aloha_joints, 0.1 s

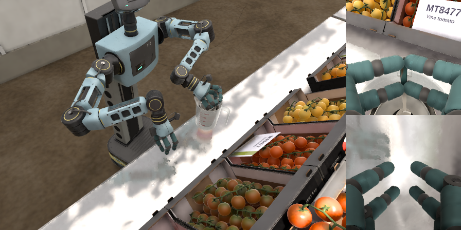R joints 73 71 -61 118 -109 95 -121, 484 -330 77, 34 -15 -93, 89 -26 37, 19, tips 19 -19 131, 19 17 132, -19 16 131, -19 -13 131. L joints 105 1 -101 91 -139 92 12, 581 -52 159, 90 16 -41, 18 -98 0, 0, tips 19 8 110, 19 -7 107, -19 -6 108, -19 8 110. Torso joints 601. Camera 809 -788 907, -37 56 -75, 84 55 0
[1.840, 0.015, -1.759, 1.580, -2.433, 1.606, 0.215, 0.00, 0.019, 0.008, 0.110, 0.019, -0.007, 0.107, -0.019, -0.006, 0.108, -0.019, 0.008, 0.110, 1.266, 1.246, -1.057, 2.068, -1.908, 1.662, -2.110, 0.17, 0.019, -0.019, 0.131, 0.019, 0.017, 0.132, -0.019, 0.016, 0.131, -0.019, -0.013, 0.131, 0.601]

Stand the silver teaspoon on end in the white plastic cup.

[1.841, 0.015, -1.758, 1.580, -2.433, 1.607, 0.214, 0.00, 0.019, 0.006, 0.109, 0.019, -0.005, 0.106, -0.019, -0.004, 0.107, -0.019, 0.006, 0.109, 1.266, 1.246, -1.057, 2.068, -1.908, 1.662, -2.110, 0.17, 0.019, -0.018, 0.131, 0.019, 0.016, 0.132, -0.019, 0.015, 0.132, -0.019, -0.013, 0.131, 0.601]
